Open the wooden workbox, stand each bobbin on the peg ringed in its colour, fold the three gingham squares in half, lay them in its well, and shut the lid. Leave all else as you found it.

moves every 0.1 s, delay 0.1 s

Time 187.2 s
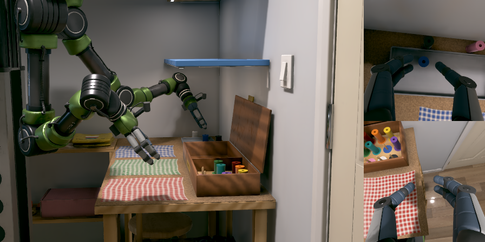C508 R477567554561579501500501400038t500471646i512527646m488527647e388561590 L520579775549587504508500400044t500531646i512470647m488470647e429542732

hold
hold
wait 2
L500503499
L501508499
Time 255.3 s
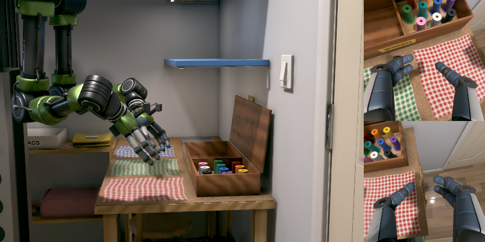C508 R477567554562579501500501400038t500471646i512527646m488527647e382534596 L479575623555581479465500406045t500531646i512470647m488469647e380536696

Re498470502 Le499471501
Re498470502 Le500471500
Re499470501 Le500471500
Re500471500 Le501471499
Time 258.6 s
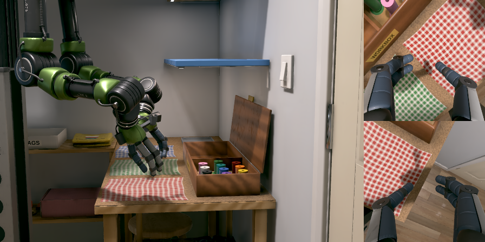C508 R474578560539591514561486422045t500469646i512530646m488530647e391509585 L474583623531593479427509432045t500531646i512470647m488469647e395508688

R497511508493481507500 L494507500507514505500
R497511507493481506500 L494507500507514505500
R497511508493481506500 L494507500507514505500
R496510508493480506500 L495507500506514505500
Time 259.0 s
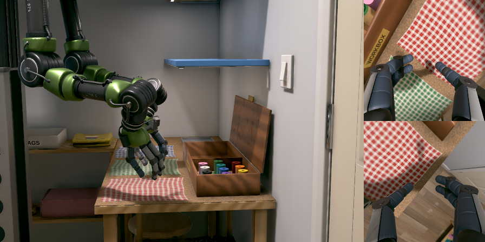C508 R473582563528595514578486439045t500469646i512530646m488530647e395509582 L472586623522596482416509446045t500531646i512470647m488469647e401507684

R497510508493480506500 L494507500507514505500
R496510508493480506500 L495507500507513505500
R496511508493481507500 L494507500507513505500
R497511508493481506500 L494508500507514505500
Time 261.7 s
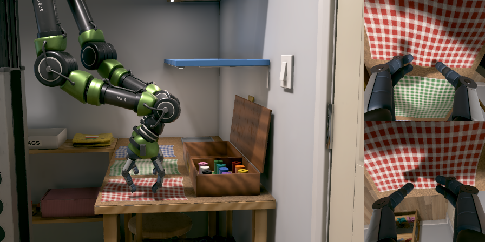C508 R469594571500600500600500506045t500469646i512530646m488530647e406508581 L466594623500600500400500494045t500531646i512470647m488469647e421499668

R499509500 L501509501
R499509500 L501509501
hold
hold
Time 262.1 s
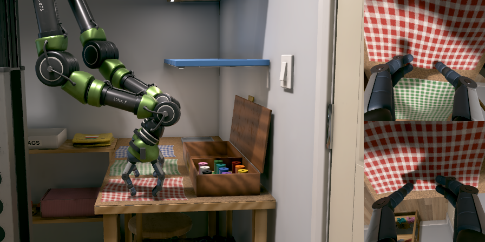C508 R469597570500600500600500506045t500469646i512530646m488530647e407508581 L466597623500600500400500494045t500531646i512470647m488469647e422498667

hold
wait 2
R499500501 L499500500
R499502501 L499502500
hold
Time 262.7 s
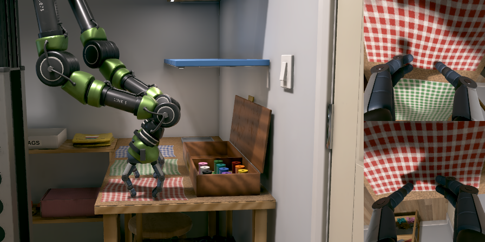C508 R469598570500600500600500506045t500469646i512530646m488530647e407508581 L466598623500600500400500494045t500531646i512470647m488469647e423498666

R499503500 L499503501
R499503500 L499502501
R499503500 L499503501
R499503501
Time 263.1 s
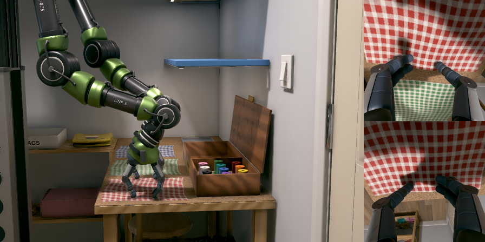C508 R469599570500600500600500506045t500469646i512530646m488530647e408508580 L466599623500600500400500494045t500531646i512470647m488469647e424497666

R499503501 L499503501
hold
hold
hold
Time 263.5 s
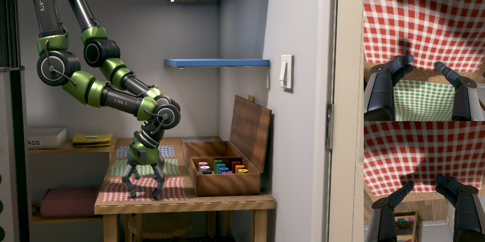C508 R469599570500600500600500506045t500468646i512530646m488530647e408508580 L467599623500600500400500494044t500532646i512470646m488470646e424497666

hold
R499502501t500505500i500495500m500495500 L498502501t500495500i500504500m500504500
hold
L498501501i500504500
R499501500t500506500i500495500m500495500 Lt500495499i500504500m500504500
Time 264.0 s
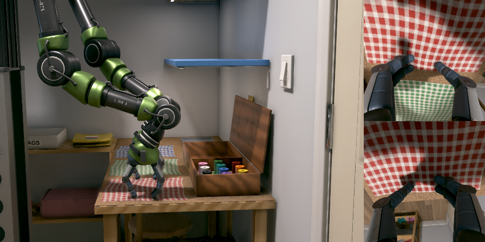C508 R469599570500600500600500506039t500470646i512526646m488528647e408508580 L467599623500600500400500494040t500530646i512472646m488472646e424497666

Rt500501500i500495500m500495500 Lt500494500i500504501m500504501
R499502500m500495500 L499502501t500495500i500504500m500504500
Ri500495500m500495500 Lt500496500i500505500m500504500
Ri500496500m500495500 L497502501t500495500i500505500m500505500
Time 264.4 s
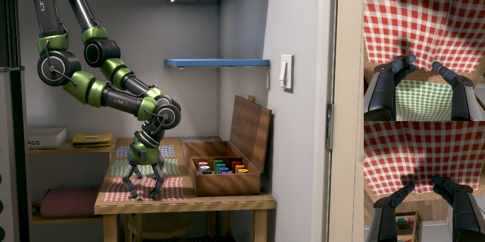C508 R469599570500600500600500506035t500471646i512522646m488524647e408508580 L467599623501600500400501494032t500524646i512475647m488475646e424497666

Ri500496500m500495500 Lt500495500i500505500
R498501500i500495500m500495500 Lt500495500i500505500m500505500
Rm500495500 Lt500495500i500505500m500505500
Ri500495500m500495500 Lt500495500i500505500m500505500
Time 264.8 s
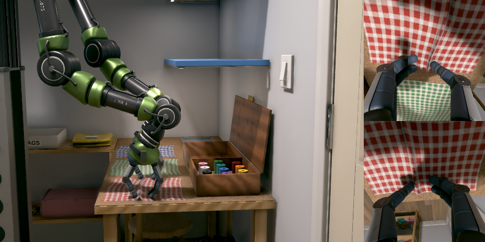C508 R469599570500600500600500506030t500471646i512517646m488520647e408508580 L467599623501600500400501494024t500520646i512479647m488479647e424497666

R498502501i500495500m500494500 Lt500494500i500505500m500505500
Ri500495500 Lt500494500i500505500m500505500
Ri500495500m500494500 Lt500494500i500506500m500505500
Ri500495500m500494500 Lt500493499i500506500m500505500
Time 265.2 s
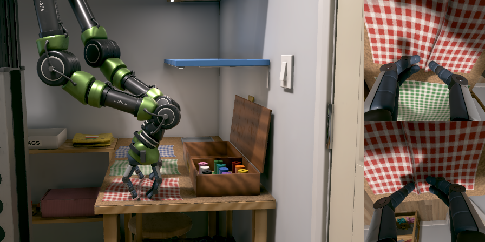C508 R469599570501600500600499506025t500471646i512510647m488515647e408508580 L466599622500600500400500494014t500516646i512485647m488485647e424497666

Ri500495500m500494500 Lt500493499i500506500m500505500
Ri500495500m500494500 L500502501t500492499i500506500m500505500
Ri500495500m500494500 Lt500493499i500506500m500505500
R498502500i500495500m500497500 L498501501t500494500i500506500m500505500
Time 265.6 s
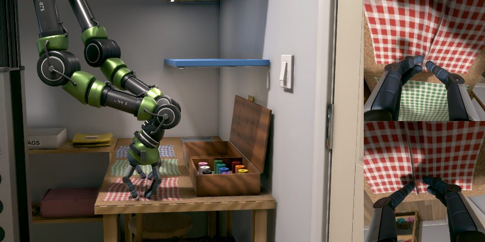C508 R469599570501600500600499506020t500471646i512506647m488511647e408508580 L467599622500600500400500494003t500510646i512490647m488489647e425497665

Rt500501500i500499500 Lt500495500i500506500m500505500
Rt500512497i500493496m500491496 L496502501t500494500i500501500m500506500
Rt500522492i500487492m500484492 Lt500498499i500501499m500507499
Rt500527489i500482490m500480490 Lt500496498i500504498m500503498
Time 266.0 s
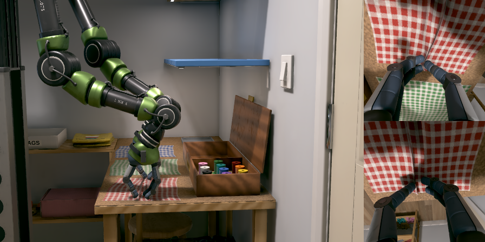C508 R469599570500600500600500506009t500477644i512500645m488506645e408508580 L467598622500600500400500494000t500507647i512491648m488492648e424497666

Ri500486493m500485493 Lt500487493i500512495m500511495
Rt500515494i500487494 L497502502t500478488i500519492m500517492
R499500501t500515494m500489495 Lt500472482i500524488m500523488
R499501500t500516493i500487493
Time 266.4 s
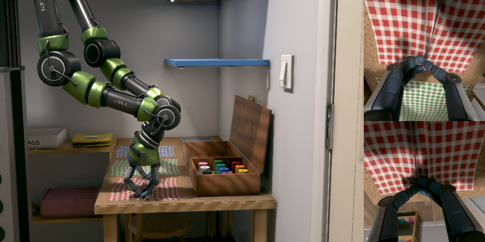C508 R469599571500600500600500506000t500486642i512494643m488497642e408508580 L467599622500600500400500494000t500506646i512493647m488494647e424497666

R499502500m500488494 L497502502
R499502500t500517493 Lt500473483
hold
L497503502
hold
Rt500517492
L497502502
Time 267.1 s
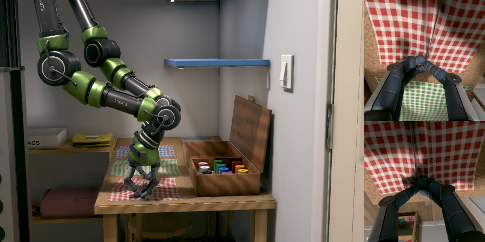C508 R469599570500600500600500506000t500486642i512494643m488497643e408508580 L467599622500600500400500493000t500506646i512493647m488494647e424497666

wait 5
L497503502
hold
L497502502
hold
hold
hold
hold
L497503502
hold
L497502502
hold
hold
hold
hold
R499499500 L497499502
R499495500500500499500 L496496502500500499500
R499489500500500498500 L496490502500501498500
R500484500500500496500m500488493 L496485502500501496500
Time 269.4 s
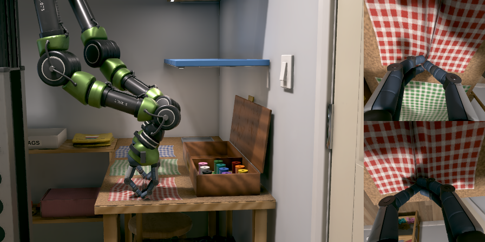C508 R469599570500600500600500506000t500486642i512494643m488497643e408508580 L467599622500600500400500494000t500506646i512493647m488494647e424497666

R500480500500500494500t500517492 L497481502501501494500m500521489
R501478501500500491500 L498480502501500491500
R501478501500500489500 L499479502501500489500
R503478500500500487500 L501480502501500488500
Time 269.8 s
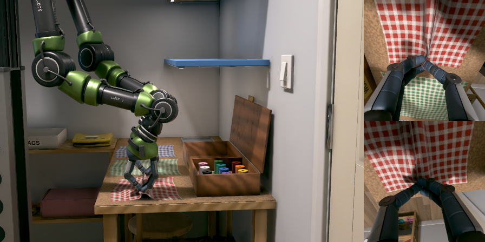C508 R470593571507600501600493506000t500486642i512494643m488497643e401509581 L466593623507600501400507494000t500506646i512493647m488494647e415502671

R502481500500500488500 L502483502501500489500
R502485500500500490500 L502486501500500491500
R502490500 L502491501500500494500
hold
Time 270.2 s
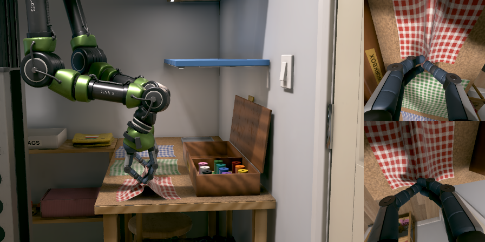C508 R471588571518598501598482506000t500486642i512494643m488497643e395509582 L467588623517598501402517494000t500506646i512493647m488494647e410504674

hold
hold
hold
hold
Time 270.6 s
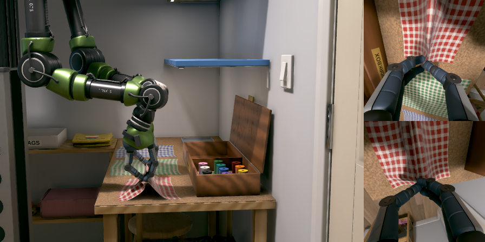C508 R471587571520598501598480506000t500487642i512494643m488497643e394509582 L468587623520598501402520494000t500506646i512493647m488494647e409505675

R500497500500500496500 L500497501501500496500
R503493501501500493500 L503494501501500493500
R506488501501500487500 L506488501501500487500
R510483502501500483500 L509484502501500483500
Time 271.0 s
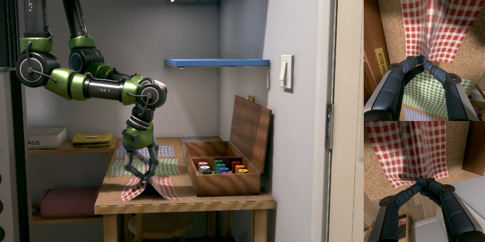C508 R472585571526597502596474506000t500487642i512494643m488497643e391509582 L469585623526597502404526494000t500506645i512493647m488494647e407505676

R512479502501500480500 L511480502501500480500
R514478502501500479500m500488494 L513479502501500479500
R514477503501500478500 L515477501501500478500
R515477502501500479500t500494505i500507504m500506505 L515477501501500478500
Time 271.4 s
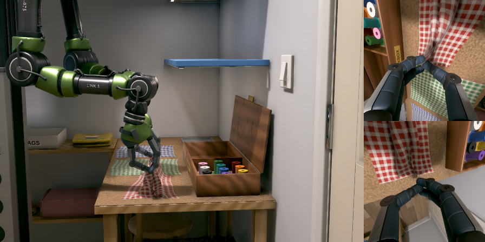C508 R476580571543590503590457505000t500489641i512493643m488494642e385508583 L472580623543590503410543495000t500506645i512493647m488494647e402507679

R511483502501500484500t500496505i500509504m500508505 L511483501501500484500
R507489501i500510503m500509503 L506489501
Rt500502501m500506501 L502495500500500496500
Rt500505500 L500498500
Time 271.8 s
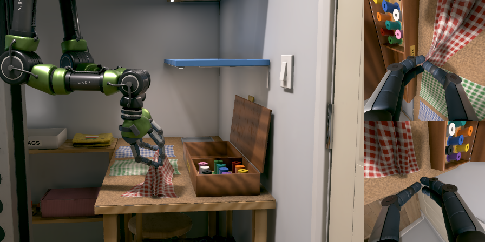C508 R481575572557582504582443505000t500486646i512502646m488502646e379507585 L476575623557582504418557495000t500506645i512493647m488494647e397508682

Rt500505500
Rt500505500
Rt500505500
Rt500506497i500496498m500496498
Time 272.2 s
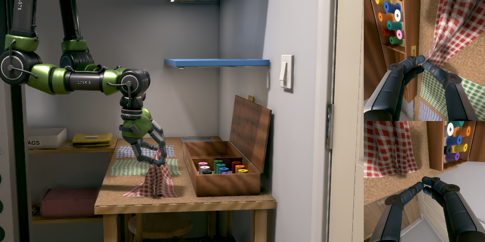C508 R481575572558582504581442505000t500492646i512504646m488504646e378507585 L477575623558582504419558495000t500506645i512493647m488494647e397508682

Rt500515492i500488494m500488494
Rt500522486i500482490m500482490
Rt500517490i500486493m500486493
Rt500510495i500492496m500492496
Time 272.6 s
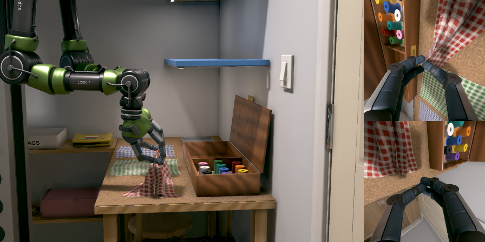C508 R481575572558582504582442505000t500497643i512500645m488500645e378507585 L477575623558582504418558495000t500506645i512493647m488494647e397508682

Rt500503499i500497499m500497499
Rt500497501i500502501m500502501
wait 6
R501502502 L498501500500500502500
R503506503500500501500 L497504500500500504500
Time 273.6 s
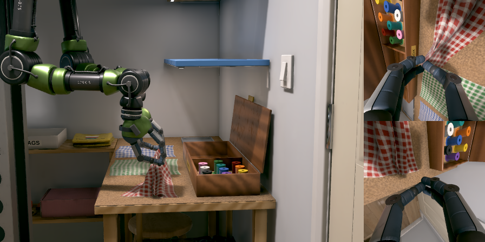C508 R481575572558582504582442505000t500494644i512502646m488502646e379507585 L477575623558582504418558495000t500506645i512493647m488494647e397508682

R506512505500500503500 L495508500499500507500
R508517506500500504500 L494511501499500510500
R509520507499500504500m500499500 L493514501499500512500
R510521508499500504500t500501500i500499500 L493514500499500513500
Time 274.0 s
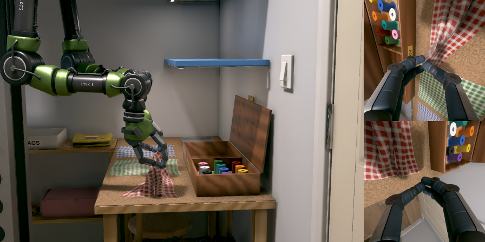C508 R482578573556583504583444505000t500494644i512502646m488502646e381508584 L475577623553585503415553495000t500506645i512493647m488494647e399507681

R510521508499500504500 L493515500499500513500
R510521508500500505500 L492515500499500513500
R510521508500500505500t500501500 L492515500499500513500
R510521508500500505500 L492514500499500513500
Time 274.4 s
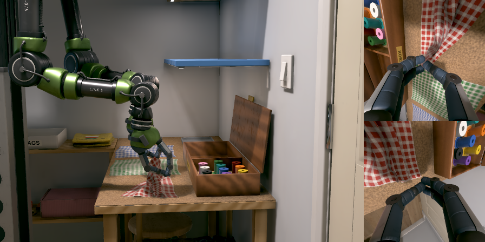C508 R486585575551586503586449505000t500494644i512502646m488502646e390509582 L473582623539592502408539494000t500506645i512493647m488494647e404506677

R509518507 L493512500499500511500
R507515506500500503500 L495509500499500509500
L496506501500500506500
hold
